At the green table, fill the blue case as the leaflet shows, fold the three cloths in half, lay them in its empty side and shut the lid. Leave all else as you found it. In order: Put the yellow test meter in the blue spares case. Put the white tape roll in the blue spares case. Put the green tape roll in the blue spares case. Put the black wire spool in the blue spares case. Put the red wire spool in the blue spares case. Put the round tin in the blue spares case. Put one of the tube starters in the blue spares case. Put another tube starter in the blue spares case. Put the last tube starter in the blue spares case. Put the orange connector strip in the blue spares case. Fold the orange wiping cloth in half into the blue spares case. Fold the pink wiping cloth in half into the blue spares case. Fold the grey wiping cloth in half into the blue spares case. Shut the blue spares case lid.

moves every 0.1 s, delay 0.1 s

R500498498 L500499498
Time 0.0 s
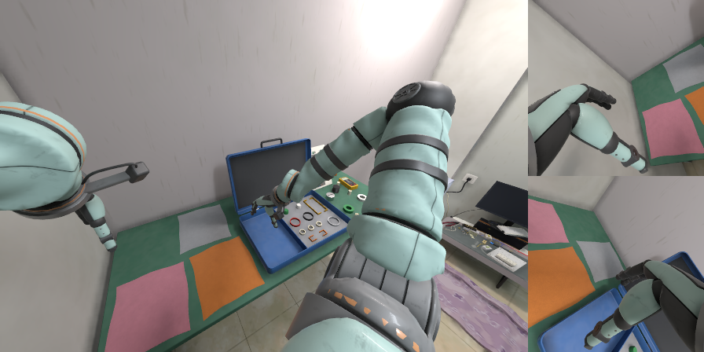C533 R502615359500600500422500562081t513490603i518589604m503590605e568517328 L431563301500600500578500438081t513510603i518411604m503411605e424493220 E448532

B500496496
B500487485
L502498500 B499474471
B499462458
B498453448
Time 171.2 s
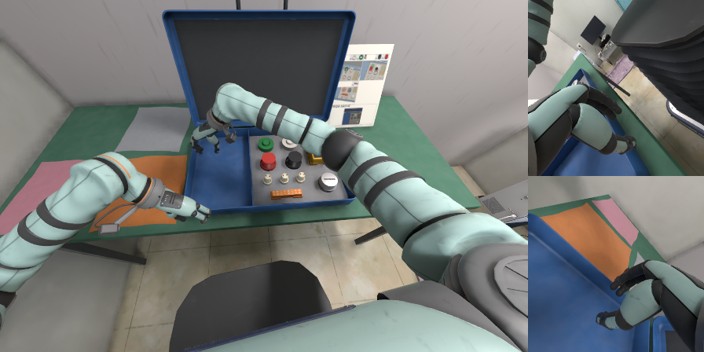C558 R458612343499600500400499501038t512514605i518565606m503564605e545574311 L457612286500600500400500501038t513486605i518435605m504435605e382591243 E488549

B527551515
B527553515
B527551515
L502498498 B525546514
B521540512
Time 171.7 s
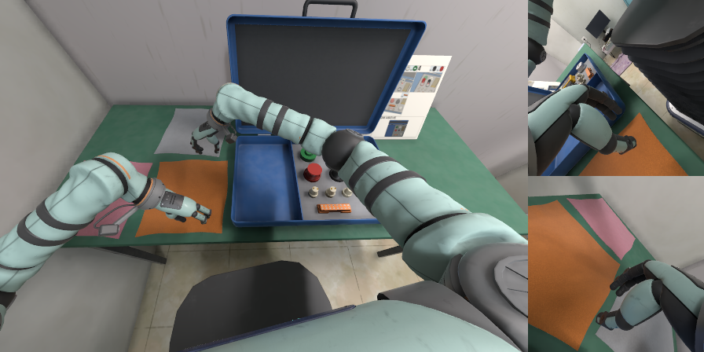C558 R459613342500600500400500501038t512514605i518565606m503564605e548574311 L459612285500600500400500501038t513486605i518435605m504435605e385591242 E488549

B515530509
B509518506
B504507502
hold
hold
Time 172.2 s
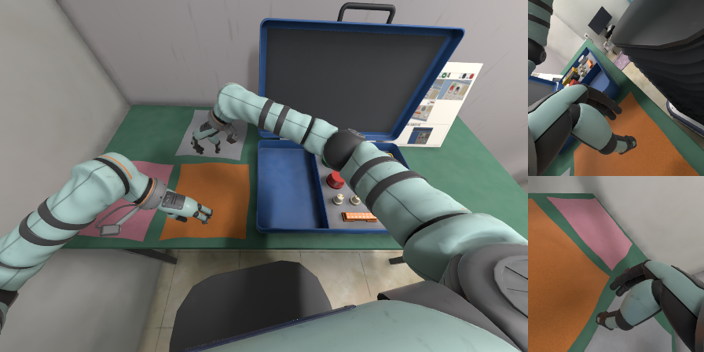C558 R460612342500600500400500501038t512514605i518565606m503564605e549574311 L459612285500600500400500501038t513486605i518435605m504435605e385591243 E488549

hold
hold
hold
hold
hold
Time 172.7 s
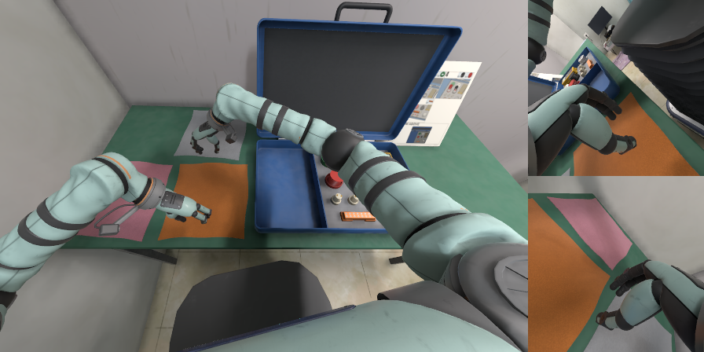C558 R459613342500600500400500501038t512514605i518565606m503564605e547574311 L459612285500600500400500501038t513486605i518435605m504435605e385591242 E488549

R502499499 L502499499
R502504499 L501504499
R501509499 L501510499
R501516500 L501516499
R502521500 L501521499
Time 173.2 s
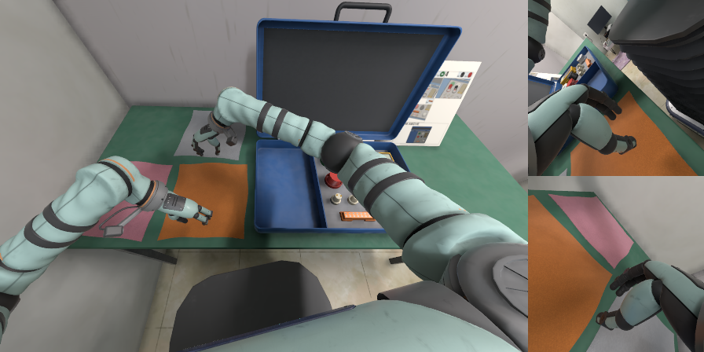C558 R459617343500600500400500501038t512514605i518565606m503564605e547576310 L459617285500600500400500501038t513486605i518435605m504435605e386594240 E488549

R502523499 L501523499
R502523499 L501523499
R501521499 L501522499e510515490
R501518499 L501519499
R501512499 L501513499
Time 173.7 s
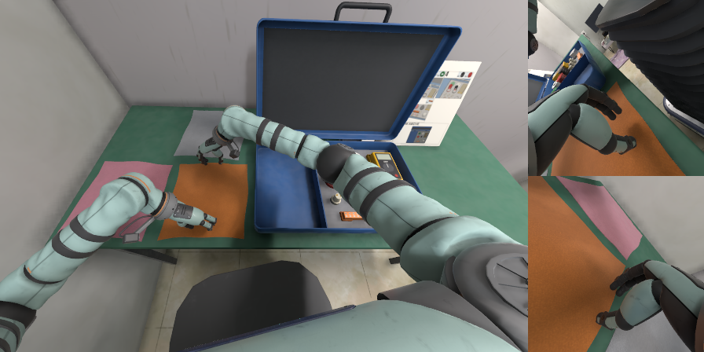C558 R459630343500600500400500501038t512514605i518565606m503564605e545582307 L459630285500600500400500501038t513486605i518435605m504435605e390601234 E488549

R501507499 L501506499
R501503499 L501502500
hold
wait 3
R501499499 L500499499
R501500499
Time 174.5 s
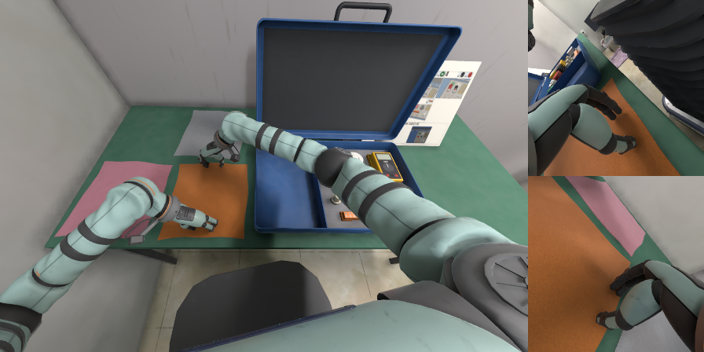C558 R459633343500600500400500501038t512514605i518565606m503564605e544583306 L459632285500600500400500501038t513486605i518435605m504435605e391602233 E488549

R501500499 L501500499
hold
R501499499
R501500499
L501499499
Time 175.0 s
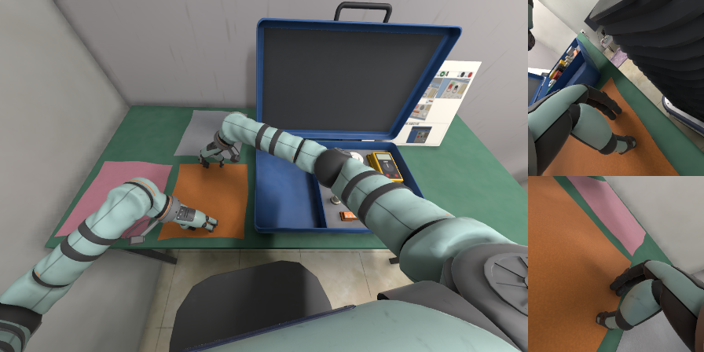C558 R459633343500600500400500501038t512514605i518565606m503564605e544584306 L459633285500600500400500501038t513486605i518435605m504435605e391602233 E488549

R501499499
R501500499t501500500
L501499499
Rm500501500
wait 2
R501501499 L501499500
L501500500
R501502499i500500499
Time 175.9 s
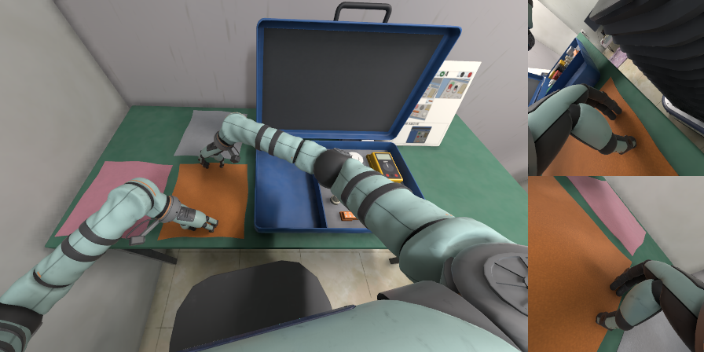C558 R459634343500600500400500501038t512514605i518565606m503564605e544584306 L459633285500600500400500501038t513486605i518435605m504435605e391603233 E488549

L500500499
Rt502500499
L500500500
R501502499i500500501 L500501500
Rt502500500
R501502499
hold
Rt501500501
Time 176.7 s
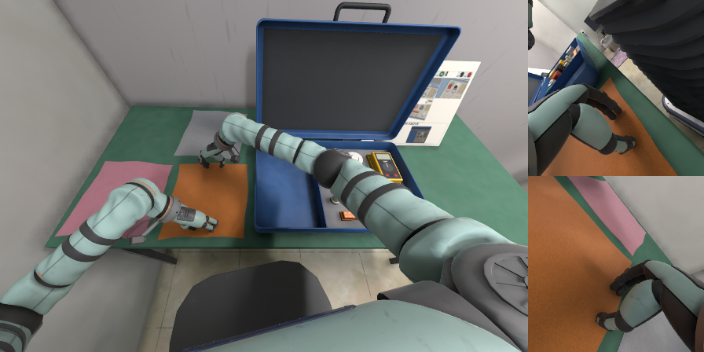C558 R459634343499600500400499501038t513514604i518564605m503564605e544584306 L459634286500600500400500501038t513486605i518435605m504435605e391603233 E488549

hold
Ri500501500
Rm501501501
hold
Li500500501
hold
Rm500502501 Lm500501500
hold
Rt500505500i500495500m500495500 Lt500495500i500507500m500505500
R501502499 Lm500505500
Ri500495500 L500500499t500495500i500508499m500505500
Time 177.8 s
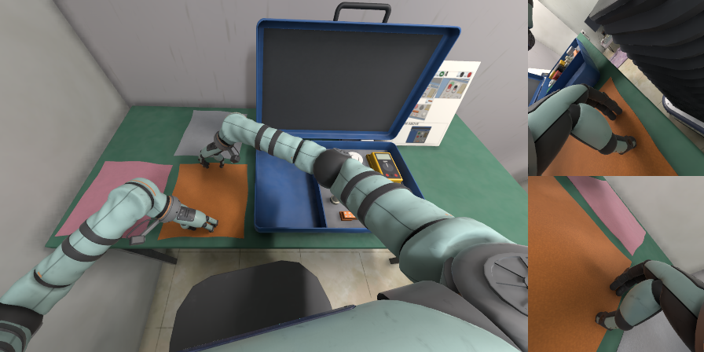C558 R459634343499600500400499501037t513514605i518563605m504564605e544584306 L459634286501600500400501501035t513485605i518436606m504438605e391603233 E488549

Rt500505500i500495500m500499500 Lt500495500i500503499m500505500
Rt500501500i500495500 L500501500t500495500m500505500
R502502499i500495500 Lm500505500
Ri500495500 Lt500494500m500505500
R501501499i500495500 Lt500493500m500506500
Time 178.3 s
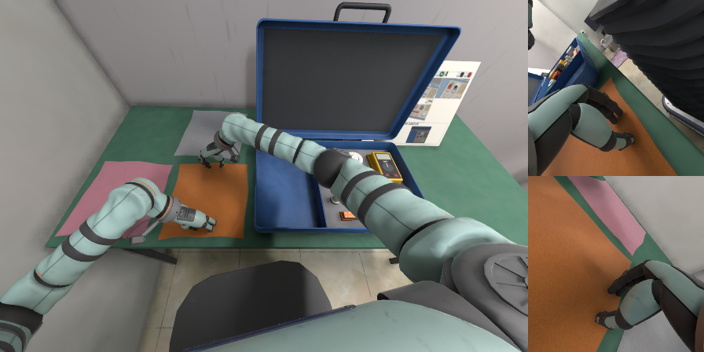C558 R459634343500600500400500501033t513514605i518555605m504564606e544584306 L459634286500600500400500501026t513481605i518439605m504444606e391603234 E488549

Ri500494500 Lt500498499
R502502499i500494500 Lm500506499
R502502499i500493500 Lm500506499
Rt500508499i500494498m500497499 Lm500506500
Rt501520495i499486494m500493498 L500501499t500489498i500506499m500504498
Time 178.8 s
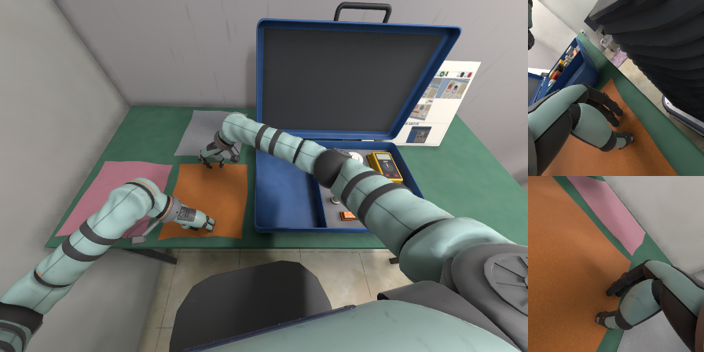C558 R459633343499600500400499501030t513515605i518552607m504563606e544584306 L459634286500600500400500501022t513479604i518440605m503450606e391603234 E488549

Rt502530491i498479490m500489497 Lt502479493i500513496m500507496
Rt503527490i498480491m500490497 L499502500t503471488i499519494m501510494
Rt502517493m500492498 Lt503477490
R501500499t503514494i497489495m500493499 Lt502485493m500508497
R501500499i497488494 L501500499i500510497
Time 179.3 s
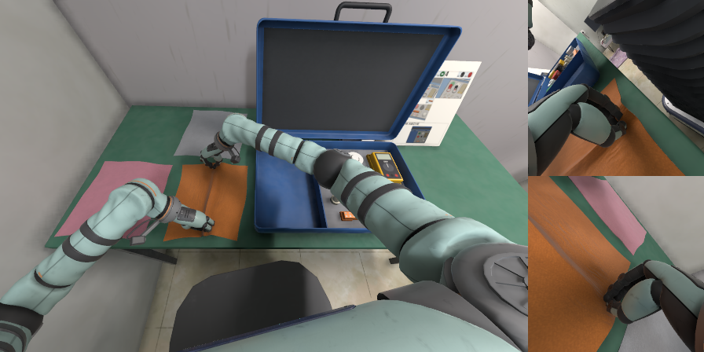C558 R459634343500600500400500501000t511537600i519539602m504551602e544584306 L459634285500600500400500501000t514463600i517451602m504454603e391603233 E488549

R501498499t502490505i499506503m500504503 L501499499t502485493m500509497
Rt502494505i500502503m500501503 Lt502484493i500512496m501510497
Rt503496504m500500503 Lt502483492m501510496
Rt502501502i500499501m500498502 Lt502482492i500513495m501510496
Rt502503501i500498500m500496501 Li500514494m501511495
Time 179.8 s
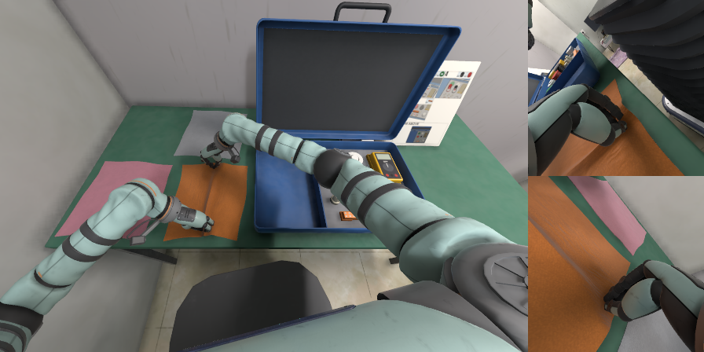C558 R459634343500600500400500501000t511533604i518541605m504550605e544584306 L459634285500600500400500501000t514463601i517451604m503455605e391603233 E488549

Rt502504500i500497499m500495500 L500500500t502481491
Rt502506500m500494500
Rt502507499m500499499
Rt502498499i500507500m500500499
R502499499t502489499i500508500m500507499
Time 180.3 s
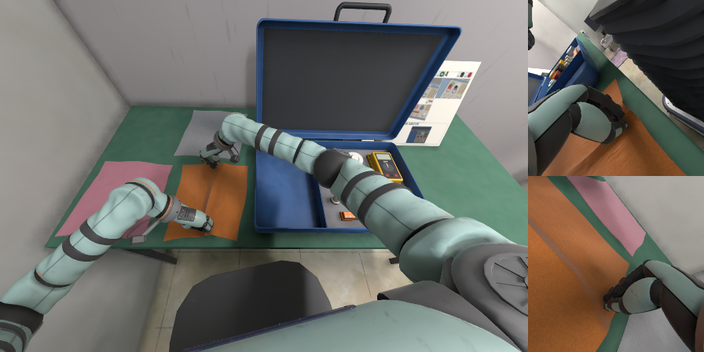C558 R459634343499600500400499501000t511535605i518541605m504547606e544584306 L459634286500600500400500501000t516463601i520450604m507455605e391603234 E488549

R501497499t503480498i501516500m500514499
R500495499t502473497i499519500m500518499
R500494498t500479499i499522500m500517500
Rt499483501i499521500m500517501
Rm500512501
